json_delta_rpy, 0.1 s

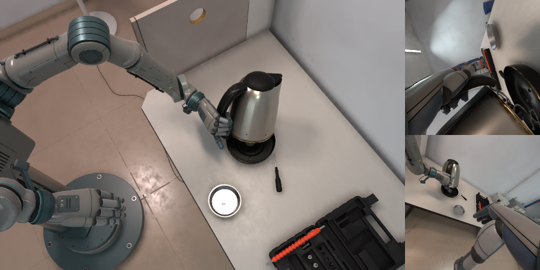R 434 1 329, 0 0 -100, 89 46 0, 93, tips 15 -10 122, 21 103 119, 4 105 123, -13 105 119, -28 101 98. L 666 377 134, 92 24 -29, -31 92 -23, 0, tips 66 -96 78, 21 -34 71, 5 -28 60, -11 -27 59, -28 -39 71. Camera 757 -51 1079, -18 36 -92, 95 32 -6

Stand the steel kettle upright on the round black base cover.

{"left": {"position": {"x": -2.3, "y": -5.9, "z": -4.5}, "rotation": {"roll": 3.6, "pitch": -0.6, "yaw": -2.1}}}
